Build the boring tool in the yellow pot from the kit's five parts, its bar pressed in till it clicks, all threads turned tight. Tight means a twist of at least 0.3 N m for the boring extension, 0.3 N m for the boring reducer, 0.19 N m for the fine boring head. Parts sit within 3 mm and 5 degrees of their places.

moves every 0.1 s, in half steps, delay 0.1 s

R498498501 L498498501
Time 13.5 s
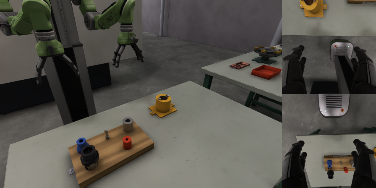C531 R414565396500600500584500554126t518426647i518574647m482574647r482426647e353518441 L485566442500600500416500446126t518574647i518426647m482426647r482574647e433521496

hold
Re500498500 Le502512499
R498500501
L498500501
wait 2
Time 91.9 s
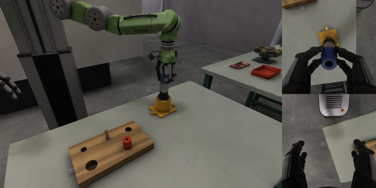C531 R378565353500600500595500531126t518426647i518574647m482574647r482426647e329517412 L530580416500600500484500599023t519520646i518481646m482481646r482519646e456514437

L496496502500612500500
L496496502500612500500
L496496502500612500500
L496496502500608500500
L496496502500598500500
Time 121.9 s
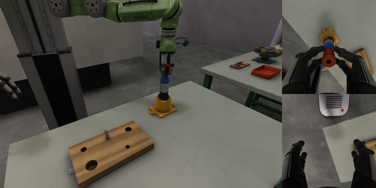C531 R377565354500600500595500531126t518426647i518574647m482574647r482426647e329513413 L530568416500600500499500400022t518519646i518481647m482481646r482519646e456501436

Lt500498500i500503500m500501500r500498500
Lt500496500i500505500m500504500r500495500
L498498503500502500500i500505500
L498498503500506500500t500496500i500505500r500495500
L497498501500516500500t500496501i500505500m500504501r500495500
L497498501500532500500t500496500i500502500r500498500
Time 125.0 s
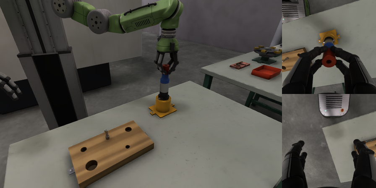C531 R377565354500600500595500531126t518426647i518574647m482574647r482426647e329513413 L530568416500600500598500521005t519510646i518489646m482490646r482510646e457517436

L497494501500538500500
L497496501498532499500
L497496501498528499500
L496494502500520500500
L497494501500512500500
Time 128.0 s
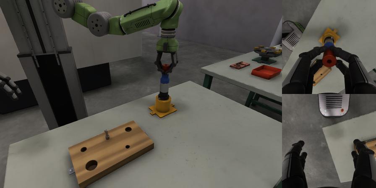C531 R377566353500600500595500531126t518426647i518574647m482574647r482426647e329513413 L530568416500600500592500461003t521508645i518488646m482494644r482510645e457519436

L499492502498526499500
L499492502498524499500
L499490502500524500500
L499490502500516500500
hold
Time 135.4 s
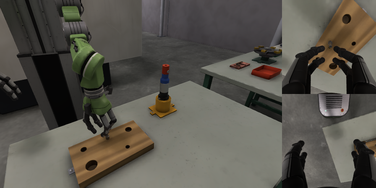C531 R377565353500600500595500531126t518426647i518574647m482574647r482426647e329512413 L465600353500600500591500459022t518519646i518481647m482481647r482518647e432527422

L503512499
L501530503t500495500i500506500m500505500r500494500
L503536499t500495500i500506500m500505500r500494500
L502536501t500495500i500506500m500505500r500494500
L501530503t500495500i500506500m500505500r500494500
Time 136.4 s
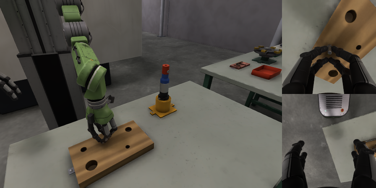C531 R377566353500600500595500531126t518426647i518574647m482574647r482426647e329512413 L465610353500600500591500459005t518511647i518490647m482492646r482505647e433528420

Lt500484493i500522490m500519490r500481489
hold
hold
L499492502
L499482502
L501464503
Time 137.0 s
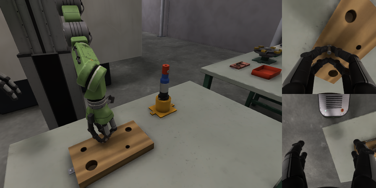C531 R377565353500600500595500531126t518426647i518574647m482574647r482426647e329512413 L465609353500600500591500459004t518510647i518490647m482493646r482504646e433527421

L503448507
L516430516
L532420531
L548416547
L559418556
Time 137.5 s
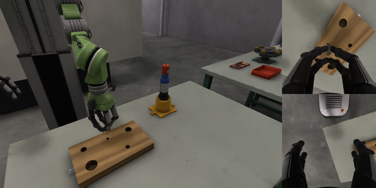C531 R377565353500600500595500531126t518426647i518574647m482574647r482426647e329512413 L470593357500600499591500459004t518510647i518490647m482493646r482504646e432524426

L566424564
L571428567
L572432568
L572432568
L571434570
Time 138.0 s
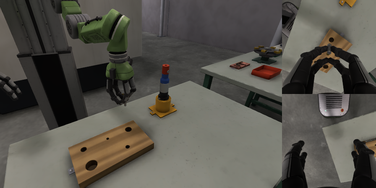C531 R377565354500600500595500531126t518426647i518574647m482574647r482426647e329512413 L487575373500600499591500459004t518510647i518490647m482493646r482504646e436519431

L573436571
L573436571
L574436569
L573436571
L573438571
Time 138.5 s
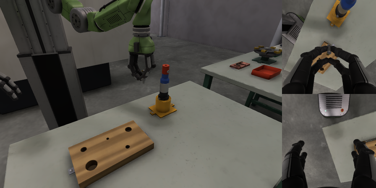C531 R377565354500600500595500531126t518426647i518574647m482574647r482426647e329512413 L506559391500600499591500459004t518510647i518490647m482493646r482504646e444512432

L571442570
L568448567
L562460561
L552476552
L536496536
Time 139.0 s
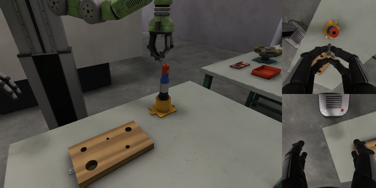C531 R377565354500600500595500531126t518426647i518574647m482574647r482426647e329512413 L524546408499600499591500459004t518510647i518491647m482493646r482504646e456505434

L520508523
L508510513
L501506506
hold
L497500501
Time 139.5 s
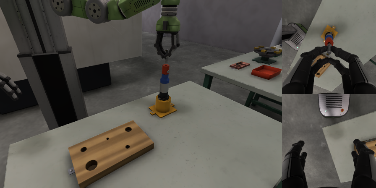C531 R377565354500600500595500531126t518426647i518574647m482574647r482426647e329512413 L529548412500600500591500459004t518510647i518490647m482493646r482504646e458506434

hold
L497498501
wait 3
L494498501
hold
hold
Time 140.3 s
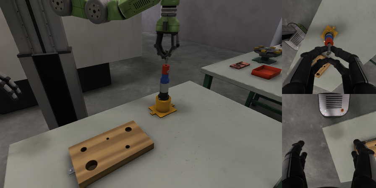C531 R377565354500600500595500531126t518426647i518574647m482574647r482426647e329512413 L528548412500600500591500459004t518510647i518490647m482493646r482504646e457507434

L497496501
hold
L497500501
L499506502
L499510502
L499510502
L496510502
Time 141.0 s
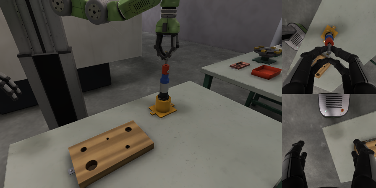C531 R377565354500600500595500531126t518426647i518574647m482574647r482426647e329512413 L529550412500600500591500459004t518510647i518490647m482493646r482504646e458508434

L496510502
L496512502
L497510501
L497512501
L497516501
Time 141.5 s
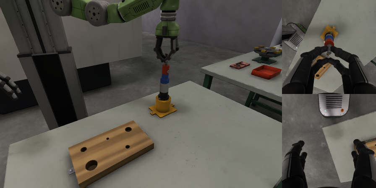C531 R377565354500600500595500531126t518426647i518574647m482574647r482426647e329512413 L528552412500600500591500459004t518510646i518490647m482493646r482504646e457509434

L496516502
hold
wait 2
L497506501t500493497i500511496m500509496r500491496
L497504501t500501500i500501500m500501500r500499500
L497500501i500499500m500499500r500501500
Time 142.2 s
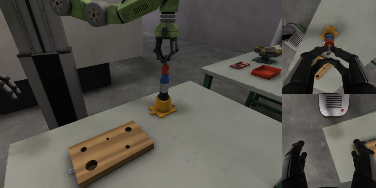C531 R377565354500600500595500531126t518426647i518574647m482574647r482426647e329512413 L528553412501600500591500459005t518511646i518490647m482493646r482505646e457510435

L497498501t500501500i500499500m500498500r500501500
L499496502t500502500i500498500r500502500
Lt500503500i500498500m500498500r500502500
L497494501t500509500i500491499m500491500r500512500
L497494501t500513500i500485498m500485500r500517500
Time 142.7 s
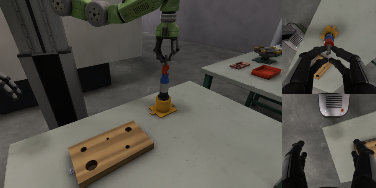C531 R378565353500600500595500531126t518426647i518574647m482574647r482426647e329512413 L529553412500600500591500459013t518515647i518486647m482489646r482509647e457509435

Lt500513500i500486499m500484500r500518500
Lt500507500i500491500
hold
Lr500503500
hold
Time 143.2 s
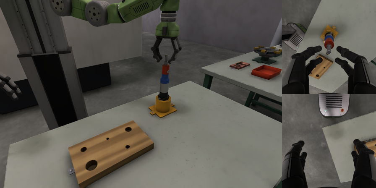C531 R377565354500600500595500531126t518426647i518574647m482574647r482426647e329512413 L529553412500600500591500459038t518527647i518473647m482473646r482526647e457509435

L500500507
L503504514
L504512519
L505520521
L504534515
L502544508
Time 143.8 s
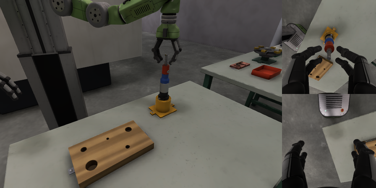C531 R377565354500600500595500531126t518426647i518574647m482574647r482426647e329512413 L530556415500600500591500459038t518527647i518473647m482473646r482527647e458511436

L498550503
L496548502
L496542502
L496534502
L499524502
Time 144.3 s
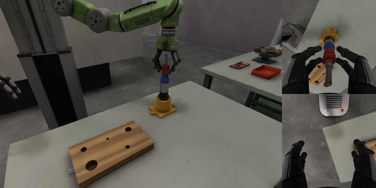C531 R377565353500600500595500531126t518426647i518574647m482574647r482426647e329512413 L530568416500600500591500459038t518527647i518473647m482473646r482527647e457517436

L497518501
L497514501
L496512502
L496512502
L494516501
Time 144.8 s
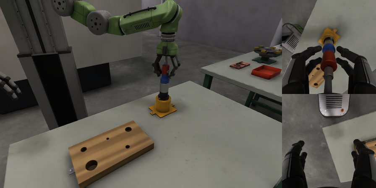C531 R377565354500600500595500531126t518426647i518574647m482574647r482426647e329512413 L530572416500600500591500459038t518527647i518473647m482473646r482527647e456518436

L494520501
L493522503
L493524503
L493526503
hold
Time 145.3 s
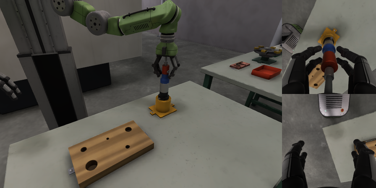C531 R377565354500600500595500531126t518426647i518574647m482574647r482426647e329512413 L530572416501600499591499459038t518527647i518473647m482473646r482527647e456519436

L496520502
hold
hold
L493512503
L493504503
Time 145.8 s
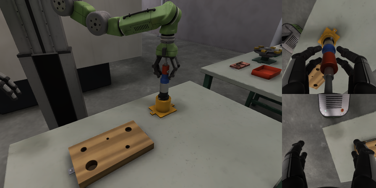C531 R377565354500600500595500531126t518426647i518574647m482574647r482426647e329512413 L530573416501600500591499459038t518527647i518473647m482473646r482527647e456519436

L496490502
L496472502
L496446502
L495424504
L496408502
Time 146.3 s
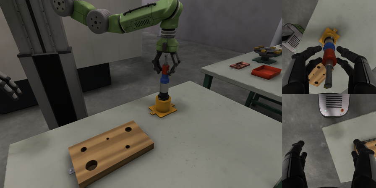C531 R378565354500600500595500531126t518426647i518574647m482574647r482426647e329512413 L530564416500600500591500459038t518527647i518473647m482473646r482527647e456515436

L497400501
L499398502
L501404506
L504422522
L508442542
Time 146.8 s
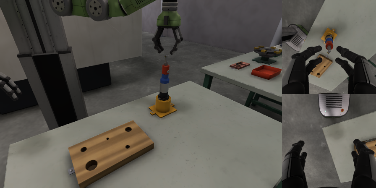C531 R377565353500600500595500531126t518426647i518574647m482574647r482426647e329512413 L530542417500600500591500459038t518527647i518473647m482473646r482527647e459504436

L513466559
Re500502500 L516486566e507472522
L511498558
L509498544
L503500524
